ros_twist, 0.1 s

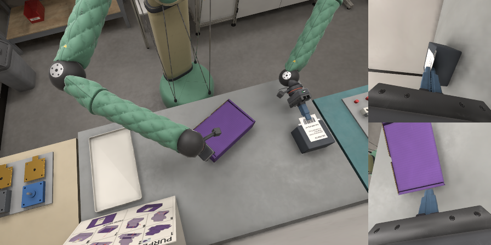R 821 -361 992, -5 33 -94, 99 16 0, 0. L 943 108 930, 94 -30 -16, -15 5 -99, 0. Base. Camera 1020 -512 1802, -39 16 -91, 53 84 -8

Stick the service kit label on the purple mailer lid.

right_twist: {linear: {x: 0.016, y: -0.005, z: -0.003}, angular: {x: 0.02, y: 0.01, z: 0.00}}
right_gripper: {position: 0.000}
left_twist: {linear: {x: -0.009, y: 0.003, z: 0.091}, angular: {x: 0.04, y: 0.12, z: 0.00}}
left_gripper: {position: 0.000}
cmd_vel: {linear: {x: 0.000, y: 0.000}, angular: {z: 0.00}}
